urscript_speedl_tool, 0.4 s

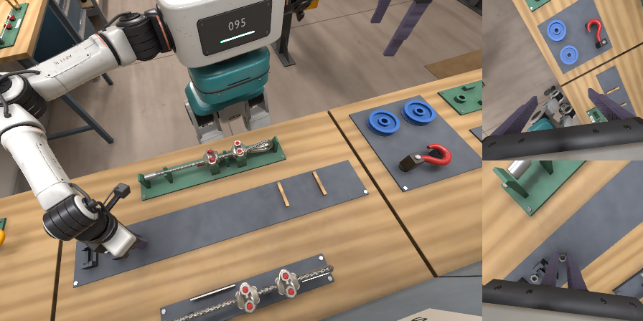R -317 630 97, 0 100 0, 83 0 -56, 18. L 345 347 551, 0 100 0, -6 0 -100, 128. Base. Camera 646, -4 87 48, 100 5 0

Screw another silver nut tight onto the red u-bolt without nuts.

speedl(in_tool([0.000, 0.000, -0.083, 0.00, 0.00, 0.00]), a=5) # right
rq_move(255) # right
speedl(in_tool([0.000, 0.000, 0.000, 0.00, 0.00, 0.00]), a=5) # left
rq_move(0) # left
set_base([0.000, 0.000, 0.000])
